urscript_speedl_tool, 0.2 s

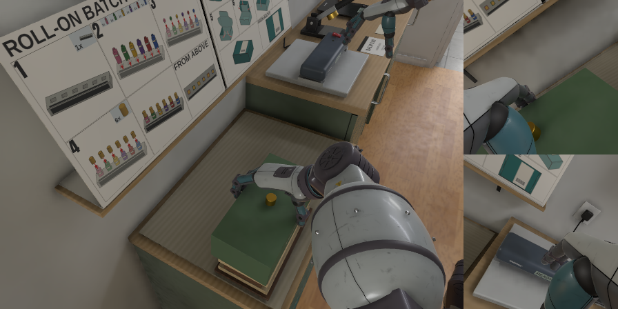R 427 500 989, -3 100 2, -78 -4 63, 119, tips 21 -14 152, 30 130 154, 6 130 155. L 77 625 460, -9 99 5, 86 11 -50, 119, tips 20 21 147, 30 -138 148, 7 -137 151. Camera 783, -1 70 71, 100 2 0

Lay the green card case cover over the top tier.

speedl(in_tool([0.000, 0.000, 0.000, 0.00, 0.00, 0.00]), a=5) # right
rq_move(0) # right
set_thumb([0.000, 0.000, 0.000]) # right
set_index([0.000, 0.000, 0.000]) # right
set_middle([0.000, 0.000, 0.000]) # right
speedl(in_tool([-0.002, -0.002, -0.015, 0.00, 0.00, 0.00]), a=5) # left
rq_move(0) # left
set_thumb([0.000, 0.000, 0.000]) # left
set_index([0.000, 0.000, 0.000]) # left
set_middle([0.000, 0.000, 0.000]) # left
